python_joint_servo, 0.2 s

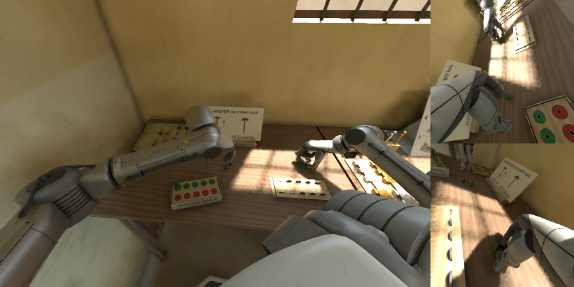R joints -43 52 43 117 89 -67 -18, 274 -625 837, -2 19 -98, 99 13 0, 5, tips 17 36 122, 19 66 124, 6 47 80, -10 44 71. L joints 76 0 -70 95 60 -74 6, 453 -293 906, 19 17 -97, 12 97 19, 56, tips 13 -14 134, 26 -87 135, 7 -87 135, -11 -43 72. Torso joints 683. Base. Head -34 43. Camera 121 -51 1387, 60 -41 -68, -57 -82 0
right.servo_j([-0.756, 0.911, 0.757, 2.046, 1.561, -1.161, -0.320])
right.gripper.move(0.005)
right.move_thumb(0.017, 0.036, 0.122)
right.move_index(0.019, 0.066, 0.124)
right.move_middle(0.006, 0.047, 0.080)
right.move_ring(-0.010, 0.044, 0.071)
left.servo_j([1.334, -0.005, -1.220, 1.659, 1.052, -1.284, 0.107])
left.gripper.move(0.056)
left.move_thumb(0.013, -0.014, 0.134)
left.move_index(0.026, -0.087, 0.135)
left.move_middle(0.007, -0.087, 0.135)
left.move_ring(-0.011, -0.043, 0.072)
torso.move(0.683)
base.move(0.000, 0.000, 0.000)
head.move(-0.601, 0.750)

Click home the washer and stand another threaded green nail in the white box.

right.move_index(0.018, 0.066, 0.124)
right.move_ring(-0.011, 0.044, 0.071)
left.servo_j([1.306, -0.028, -1.273, 1.607, 0.945, -1.165, 0.366])
left.gripper.move(0.057)
left.move_thumb(0.012, -0.014, 0.134)
